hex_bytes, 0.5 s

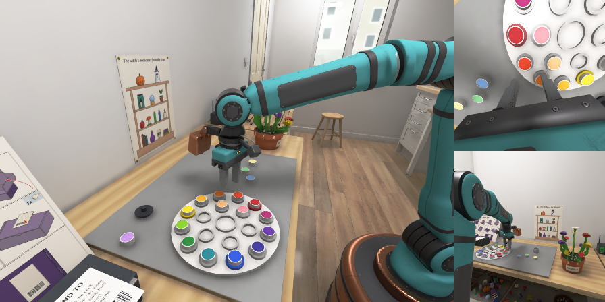R 17 345 525, 0 100 0, -60 0 -80, 46. Camera 417, 1 42 91, 100 -2 0

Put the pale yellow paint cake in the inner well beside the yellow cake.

6852588067F47F48E5955
